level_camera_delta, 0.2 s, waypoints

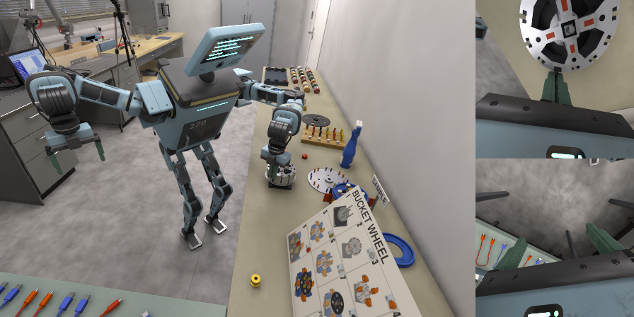R -482 468 629, 0 100 0, 77 0 64, 110. L 169 627 797, 1 100 0, 80 -1 -60, 3. Base. Camera 708, 2 57 82, 100 -3 0

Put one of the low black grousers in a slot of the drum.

L500506500500500500497 B500500500
